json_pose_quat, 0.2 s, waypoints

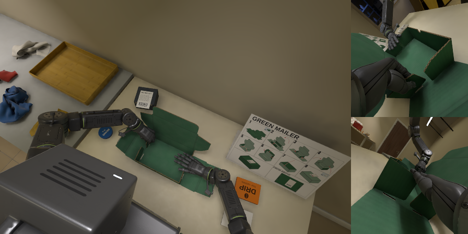R 369 -53 21, -6 53 -85, 8 85 52, 25, tips 47 87 62, 23 121 81, 4 129 86, -15 122 82, -34 104 71. L 396 182 52, 1 0 -100, 1 100 0, 0, tips 13 -33 104, 17 -44 106, 3 -43 105, -11 -42 102, -23 -40 91. Base. Camera 141 -112 1036, 41 22 -89, 48 -88 1
{"right": {"position": [0.369, -0.053, 0.021], "rotation": [0.041, -0.028, -0.961, -0.273], "gripper": 0.025, "thumb": [0.047, 0.087, 0.062], "index": [0.023, 0.121, 0.081], "middle": [0.004, 0.129, 0.086], "ring": [-0.015, 0.122, 0.082], "little": [-0.034, 0.104, 0.071]}, "left": {"position": [0.396, 0.182, 0.052], "rotation": [0.004, 0.004, 1.000, 0.001], "gripper": 0.000, "thumb": [0.013, -0.033, 0.104], "index": [0.017, -0.044, 0.106], "middle": [0.003, -0.043, 0.105], "ring": [-0.011, -0.042, 0.102], "little": [-0.023, -0.040, 0.091]}, "base": [0.000, 0.000, 0.000]}

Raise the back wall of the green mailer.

{"right": {"position": [0.369, -0.053, 0.018], "rotation": [0.045, -0.029, -0.961, -0.272], "gripper": 0.026, "thumb": [0.048, 0.086, 0.064], "index": [0.022, 0.120, 0.082], "ring": [-0.015, 0.121, 0.082], "little": [-0.035, 0.103, 0.073]}, "left": {"position": [0.395, 0.182, 0.051], "rotation": [0.001, 0.004, 1.000, 0.001], "thumb": [0.013, -0.032, 0.104], "index": [0.017, -0.045, 0.106], "middle": [0.003, -0.044, 0.105], "ring": [-0.011, -0.043, 0.102], "little": [-0.023, -0.041, 0.091]}}
